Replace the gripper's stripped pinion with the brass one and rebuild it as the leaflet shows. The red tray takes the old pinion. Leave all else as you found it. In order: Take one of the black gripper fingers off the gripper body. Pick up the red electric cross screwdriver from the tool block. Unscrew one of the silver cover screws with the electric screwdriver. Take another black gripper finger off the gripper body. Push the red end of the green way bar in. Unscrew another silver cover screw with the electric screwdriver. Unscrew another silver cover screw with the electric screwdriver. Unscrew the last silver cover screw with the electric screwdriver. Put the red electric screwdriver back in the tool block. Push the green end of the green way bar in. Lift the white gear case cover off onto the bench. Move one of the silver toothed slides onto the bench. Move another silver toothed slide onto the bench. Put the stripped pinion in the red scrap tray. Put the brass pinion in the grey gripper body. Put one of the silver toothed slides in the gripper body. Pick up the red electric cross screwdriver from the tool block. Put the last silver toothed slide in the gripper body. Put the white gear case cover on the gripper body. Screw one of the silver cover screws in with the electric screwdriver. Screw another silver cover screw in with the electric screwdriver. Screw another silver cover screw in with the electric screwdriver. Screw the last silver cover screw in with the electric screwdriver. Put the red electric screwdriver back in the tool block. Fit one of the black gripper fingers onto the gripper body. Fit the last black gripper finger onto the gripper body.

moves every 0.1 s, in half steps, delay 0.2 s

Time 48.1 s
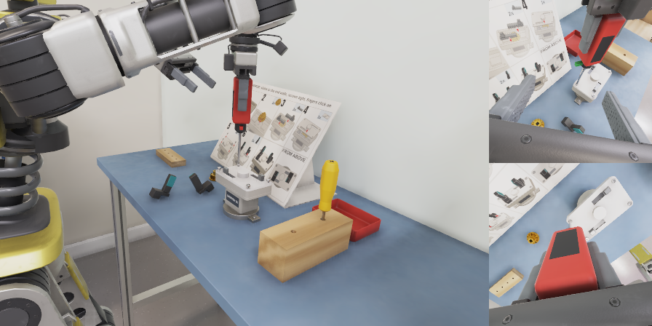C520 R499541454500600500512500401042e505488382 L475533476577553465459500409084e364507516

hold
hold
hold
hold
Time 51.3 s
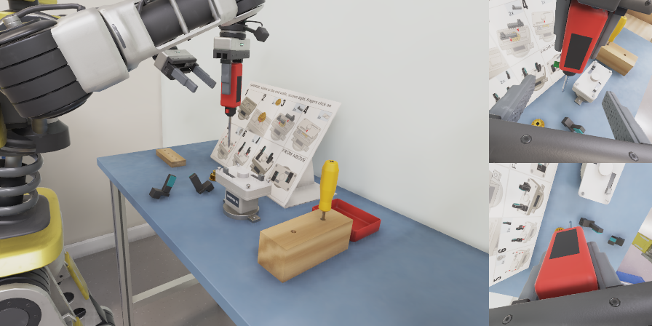C520 R492535468500600500459500409042e494485396 L475533476577553465459500409084e364507516

L520514491
L541530481
L554540474
L557538474e578480508
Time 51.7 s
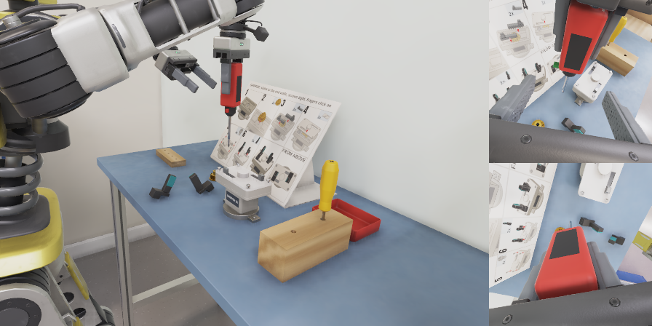C520 R492534468500600500459500409042e494485396 L477534475577553465459500409084e366506517

L554536474
L547534473
L531526474
L516514477
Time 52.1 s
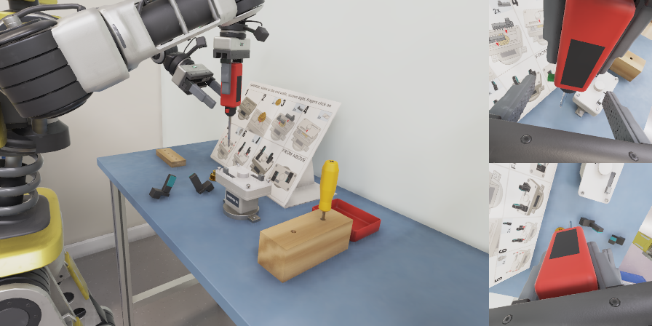C520 R492535468500600500459500409042e494485396 L489543470577553465458500409084e382503519

L502504481
L494502482
L494500488
hold
